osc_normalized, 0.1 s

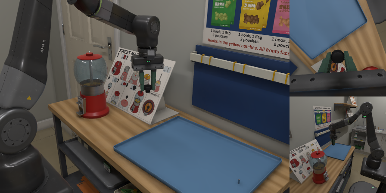R 564 10 217, 1 0 -100, -88 48 -1, 30. Base. Camera -74 -699 560, 61 70 -37, 75 -66 0

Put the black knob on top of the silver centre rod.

[-0.010, 0.102, 0.046, 0.010, 0.006, 0.111, 0.62, 0.000, 0.000, 0.000]
